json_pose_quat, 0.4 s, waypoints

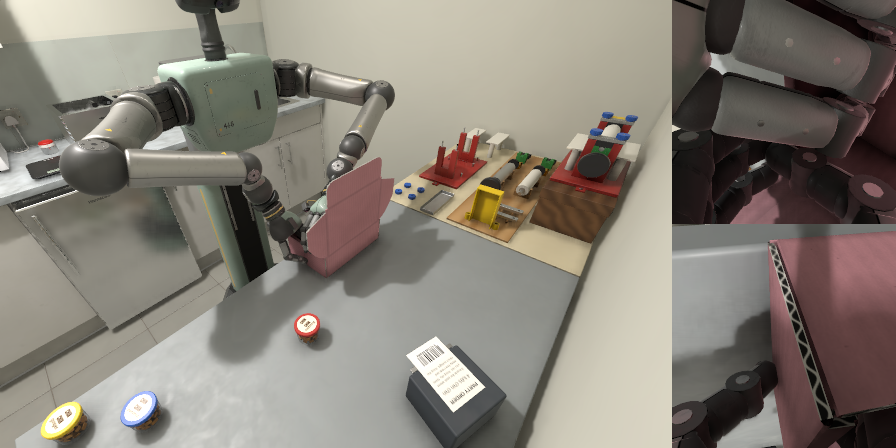R 500 -109 31, 49 17 -85, -7 98 16, 6, tips 0 -12 144, 23 12 146, 0 11 146, -23 11 146. L 544 -106 84, 28 -75 -60, 13 65 -75, 0, tips 0 -2 137, 23 -10 147, 0 -13 148, -23 -10 146. Base. Camera 1010 -503 613, -56 58 -59, 74 68 -4
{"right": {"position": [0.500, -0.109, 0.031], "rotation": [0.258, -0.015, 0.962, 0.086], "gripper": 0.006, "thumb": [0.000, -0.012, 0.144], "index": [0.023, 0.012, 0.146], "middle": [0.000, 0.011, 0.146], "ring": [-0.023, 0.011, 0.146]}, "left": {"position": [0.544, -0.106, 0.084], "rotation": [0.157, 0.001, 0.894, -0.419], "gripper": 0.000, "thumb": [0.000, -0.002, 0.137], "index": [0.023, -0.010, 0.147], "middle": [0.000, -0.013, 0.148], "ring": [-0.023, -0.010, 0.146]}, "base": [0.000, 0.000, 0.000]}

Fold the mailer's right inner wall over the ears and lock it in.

{"right": {"position": [0.501, -0.108, 0.031], "gripper": 0.001, "thumb": [0.000, -0.002, 0.139], "index": [0.023, 0.009, 0.145], "middle": [0.000, 0.009, 0.144], "ring": [-0.023, 0.007, 0.144]}, "left": {"position": [0.540, -0.103, 0.061], "rotation": [0.148, 0.001, 0.900, -0.409], "gripper": 0.039, "thumb": [0.000, 0.047, 0.150], "middle": [0.000, -0.010, 0.147]}}
